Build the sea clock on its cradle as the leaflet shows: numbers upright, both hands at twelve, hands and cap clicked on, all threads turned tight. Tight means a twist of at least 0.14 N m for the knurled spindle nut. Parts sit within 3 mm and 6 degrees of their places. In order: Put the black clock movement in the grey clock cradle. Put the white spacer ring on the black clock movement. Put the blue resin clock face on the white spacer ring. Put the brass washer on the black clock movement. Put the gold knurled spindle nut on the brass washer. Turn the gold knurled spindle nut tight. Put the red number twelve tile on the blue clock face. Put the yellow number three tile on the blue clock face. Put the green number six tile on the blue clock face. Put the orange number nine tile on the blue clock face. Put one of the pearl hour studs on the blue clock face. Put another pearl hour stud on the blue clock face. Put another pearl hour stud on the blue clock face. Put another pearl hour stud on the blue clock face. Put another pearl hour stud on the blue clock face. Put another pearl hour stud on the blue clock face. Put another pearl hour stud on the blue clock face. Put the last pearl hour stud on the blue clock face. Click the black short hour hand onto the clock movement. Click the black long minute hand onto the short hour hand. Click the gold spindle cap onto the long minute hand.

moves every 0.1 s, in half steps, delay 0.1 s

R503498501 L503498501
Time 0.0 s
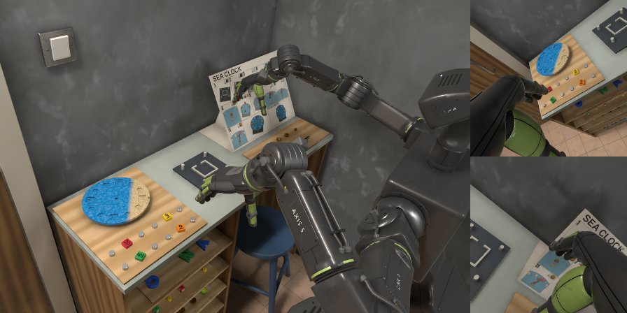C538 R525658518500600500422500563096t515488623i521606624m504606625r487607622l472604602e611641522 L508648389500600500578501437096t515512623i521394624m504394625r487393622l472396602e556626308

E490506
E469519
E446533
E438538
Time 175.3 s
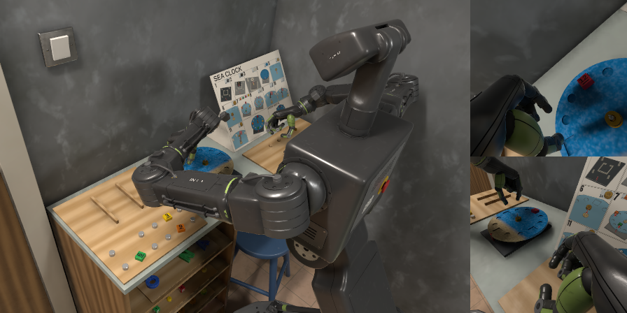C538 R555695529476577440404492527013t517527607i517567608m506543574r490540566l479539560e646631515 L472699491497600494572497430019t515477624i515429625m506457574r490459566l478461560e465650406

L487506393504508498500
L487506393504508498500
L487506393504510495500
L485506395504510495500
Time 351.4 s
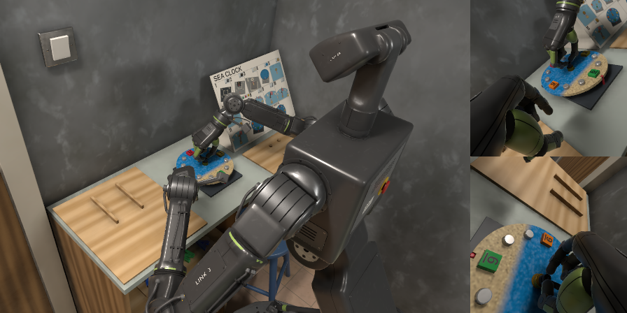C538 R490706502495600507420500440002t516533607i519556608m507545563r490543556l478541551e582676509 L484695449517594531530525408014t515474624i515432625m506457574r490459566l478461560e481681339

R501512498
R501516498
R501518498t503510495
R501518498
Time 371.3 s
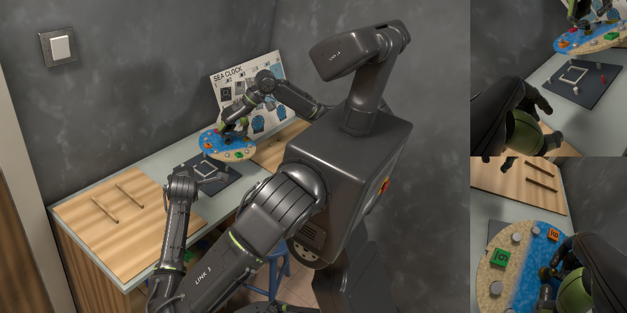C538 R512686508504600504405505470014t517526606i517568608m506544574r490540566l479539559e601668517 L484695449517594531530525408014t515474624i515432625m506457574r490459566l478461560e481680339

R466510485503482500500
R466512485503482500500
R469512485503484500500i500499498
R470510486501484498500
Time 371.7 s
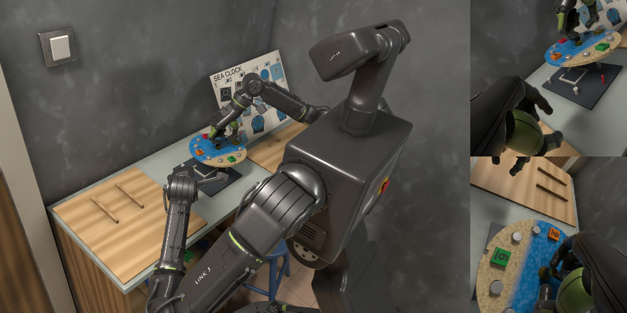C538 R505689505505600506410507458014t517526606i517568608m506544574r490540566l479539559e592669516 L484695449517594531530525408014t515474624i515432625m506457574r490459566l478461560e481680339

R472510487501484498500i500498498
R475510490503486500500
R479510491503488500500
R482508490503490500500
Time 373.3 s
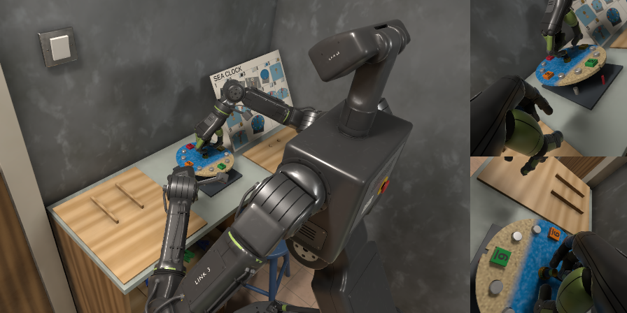C538 R495696502507599509419511442014t517526606i517567607m506544574r490540566l479539559e580669513 L484695449517594531530525408014t515474624i515432625m506457574r490459566l478461560e481680339

hold
hold
hold
Ri500499498
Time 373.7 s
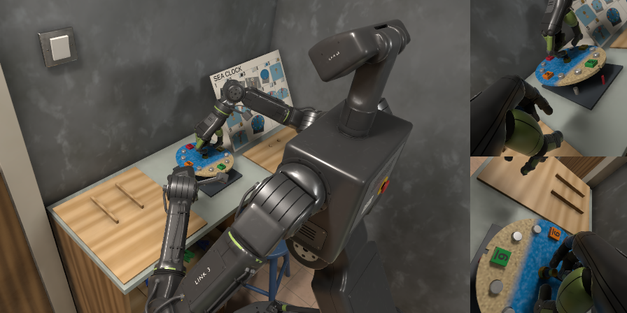C538 R495696502507599509419511442014t517526606i517567608m506544574r490540566l479539559e580670513 L484695449517594531530525408014t515474624i515432625m506457574r490459566l478461560e481680339

hold
hold
R502496501
R503500503502502501500
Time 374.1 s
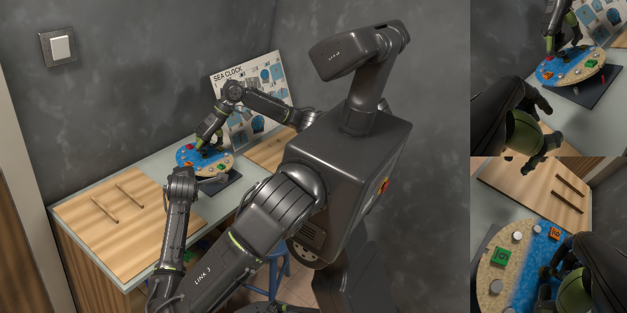C538 R495696502507599509419511442014t517526606i517568608m506544574r490540566l479539559e579670513 L484695449517594531530525408014t515474624i515432625m506457574r490459566l478461560e481680339

R505502504
R504504501
R503504503
R503506503i500498499
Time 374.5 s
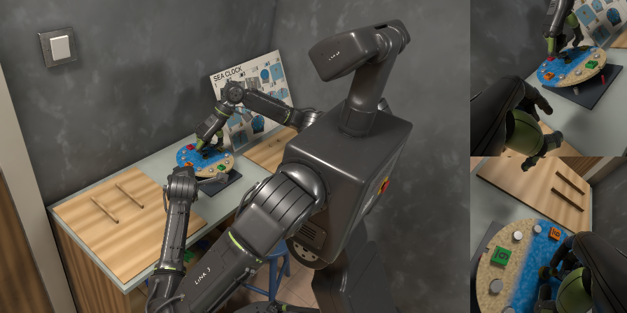C538 R495698503506599510419511443014t517526606i517568608m506544574r490540566l479539559e580670513 L484695449517594531530525408014t515474624i515432625m506457574r490459566l478461560e481680339

R503508503499502502500
R503508500
R503506500
R501502498
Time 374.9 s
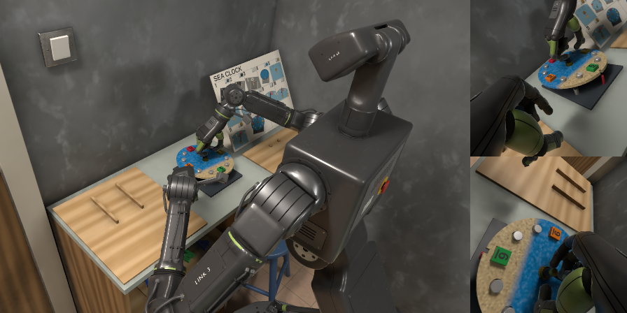C538 R495700503506599509418510444014t517526606i517568608m506544574r490540566l479539559e581671513 L484695449517594531530525408014t515474624i515432625m506457574r490459566l478461560e481680339

R501500498
R501498498
hold
hold
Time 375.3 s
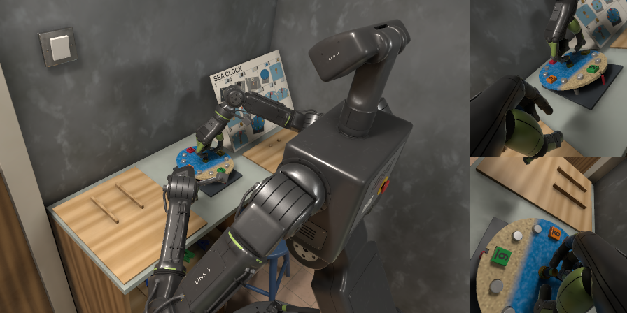C538 R495701503506599509418510444014t517526606i517568608m506544574r490540566l479539559e582671512 L484695449517594531530525408014t515474624i515432625m506457574r490459566l478461560e481680339

hold
hold
hold
hold
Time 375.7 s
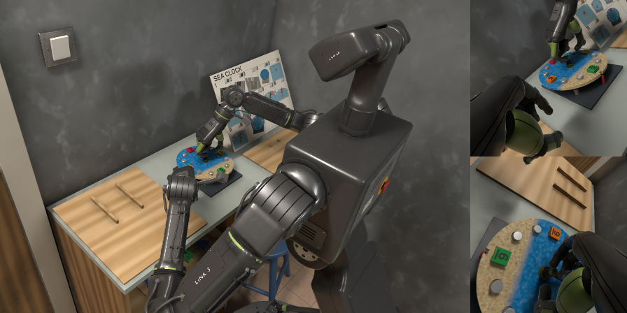C538 R495701503506599509418510444014t517526606i517568608m506544574r490540566l479539559e582671512 L484695449517594531530525408014t515474624i515432625m506457574r490459566l478461560e481680339

hold
R503496500500500500500
Ri501498498
R503498500
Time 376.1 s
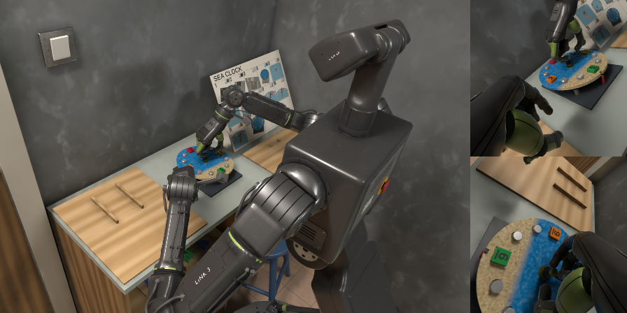C538 R495701503506599509418510444014t517526606i517568608m506544574r490540566l479539559e582671512 L484695449517594531530525408014t515474624i515432625m506457574r490459566l478461560e481680339

R503500500
R503502500i500498498
hold
R501500498
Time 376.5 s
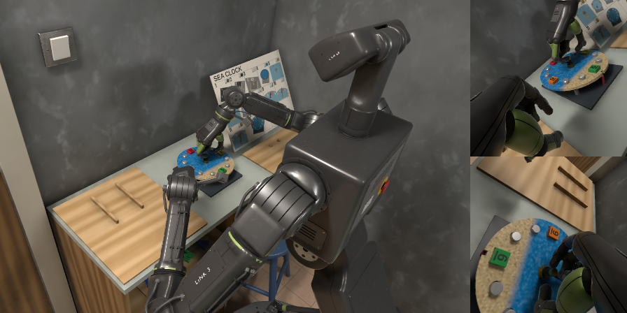C538 R495702503506599509418510444014t517526606i518567607m506544574r490540566l479539559e582672512 L484695449517594531530525408014t515474624i515432625m506457574r490459566l478461560e481680339

hold
hold
Ri500498499
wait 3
R501496498
R501498496
hold
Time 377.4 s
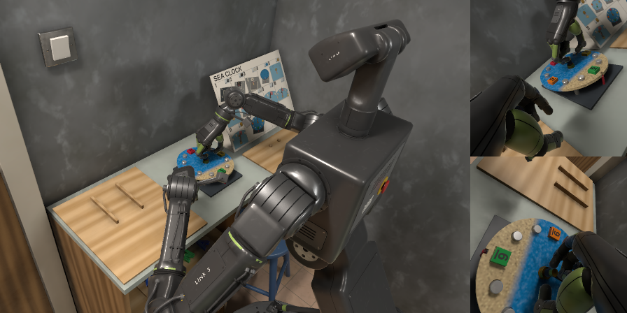C538 R495702503506599509418510444014t517526606i517567607m506544574r490540566l479539559e582672512 L484695449517594531530525408014t515474624i515432625m506457574r490459566l478461560e481680339

R501498496i500499499
R500500497
hold
R501496498
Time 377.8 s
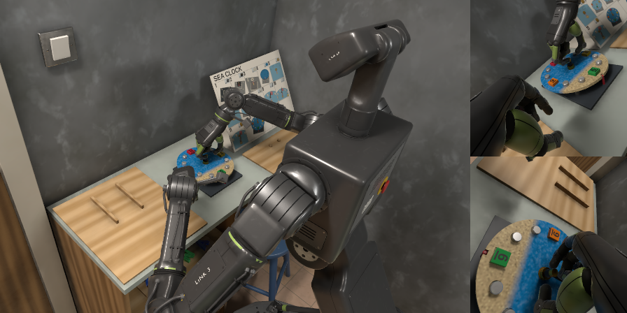C538 R495703503506599509418510444014t517526606i517567608m506544574r490540566l479539559e582672512 L484695449517594531530525408014t515474624i515432625m506457574r490459566l478461560e481680339

hold
hold
R501496498500498500500
R500498497i500499499
hold
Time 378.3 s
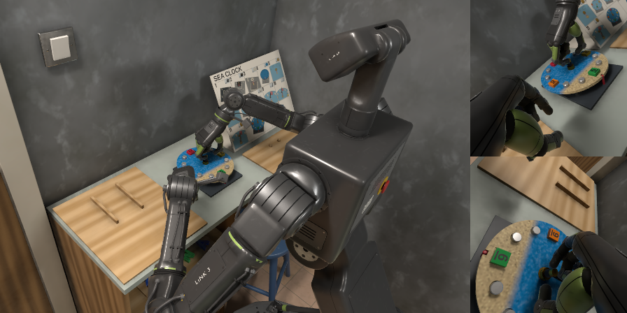C538 R495703503507599509419511443014t517526606i517567608m506544574r490540566l479539559e582672512 L484695449517594531530525408014t515474624i515432625m506457574r490459566l478461560e481680339

R500498497
R501498496
hold
R501496498
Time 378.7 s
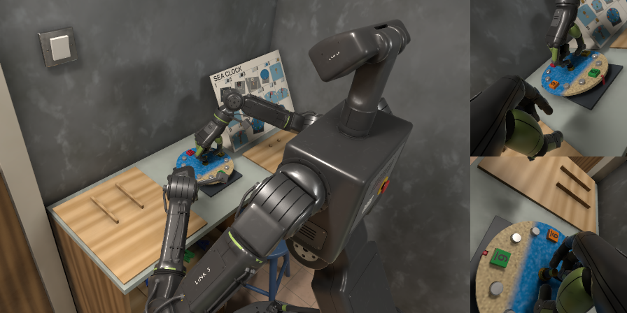C538 R495704502507599509419511443014t517526606i517567608m506544574r490540566l479539559e581672511 L484695449517594531530525408014t515474624i515432625m506457574r490459566l478461560e481680339

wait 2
R501496498
hold
R501498496
Ri500500499
hold
R501496496
hold
Ri499501500
hold
Li500499500
Lt515494500i500489501m500500506r500501501
Ri499501500 Lt539477492i501465497m498489531r500502515l501501506
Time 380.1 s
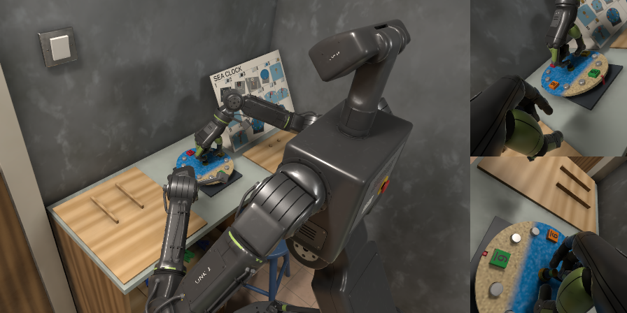C538 R495704502507599509418511443014t517526606i517567607m506544574r490540566l479539559e581672511 L484695449517594531530525408015t515474624i515432626m506457574r490459566l478461560e481680339

Lt549457477i505441484m496447551r496477547l497492530
Lt535444462i510444476m498403529r493425548l487456543
Lt503442456i509462476m500403495r491396512l478425523
Lt492463469i507483485m502442476r496420484l483428495
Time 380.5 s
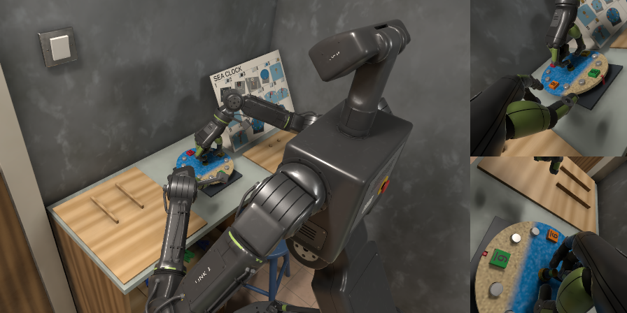C538 R495704502507599509418511443014t517526606i517567607m506544574r490540566l479539559e581672511 L484695449517594531530525408029t568435604i520375613m502406627r486436615l475452592e481680339

Lt489484488i503496496m501489492r500474487l494466489
Ri499502500 Lt494499502i498506507m500505504r501498498l500490493
Ri499502501 Lt496513510i491537525m499543520r501521512l502506505
Lt489527513i490569527m500587501r504569510l507538512
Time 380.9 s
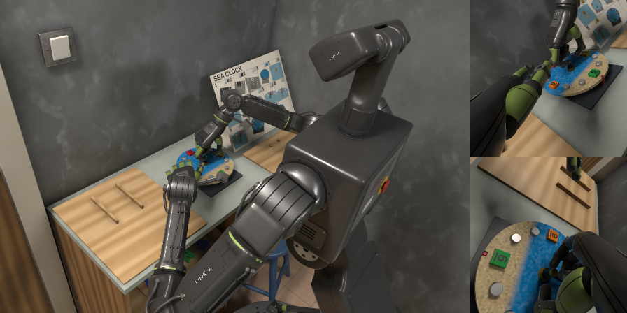C538 R495704502507599509419511443014t517526606i517567607m506544574r490540566l479539559e581672511 L484695449517594531530525408026t560399575i526361602m504354609r483363605l459385592e481680339

Lt479540508i495575516m502592465r507593477l515571493
Lt468545496i500556501m503557453r506571453l515566466
Ri499503500 Lt475531493i501528496r503528454l504536458
Lt485518494m501503491r501504479l505508474
